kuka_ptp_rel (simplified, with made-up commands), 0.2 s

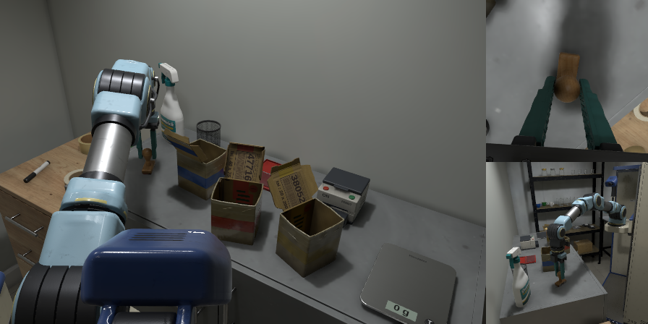R joints 12 66 10 45 -9 70 7, 883 -239 55, 0 0 -100, 21 98 0, 30. Torso joints 685. Camera -226 -242 696, 82 -22 -52, -24 -97 4

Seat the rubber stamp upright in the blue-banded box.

PTP_REL {A1 -0.07, A2 -0.36, A3 0.01, A4 -0.23, A5 0.04, A6 0.64, A7 0.02}
GRIP(20.2)
